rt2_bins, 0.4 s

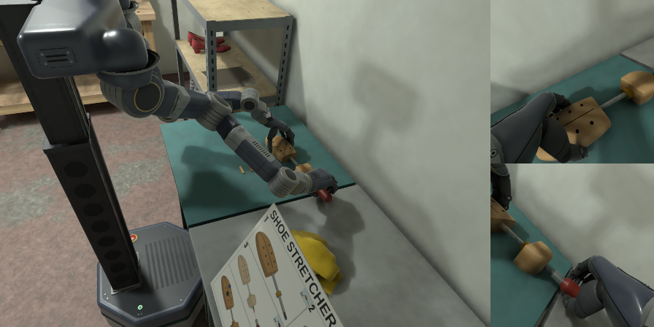R 605 -275 828, 42 4 -90, 87 25 42, 25, tips 16 29 123, 21 69 126, 4 68 124, -13 65 122, -27 66 109. L 580 -14 823, 1 -25 -97, -100 -4 0, 76, tips 15 -3 124, 21 -95 125, 4 -94 125, -12 -93 121, -28 -92 108. Base. Camera 89 -847 1556, 29 70 -65, 94 -35 4

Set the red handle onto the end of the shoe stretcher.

0 128 132 128 128 128 128 229 128 128 128 128 128 128 128 128 128 128 128 128 128 128 128 128 128 128 128 128 128 93 128 128 128 128 128 128 128 128 128 128 128 128 128 128 128 128 128 128
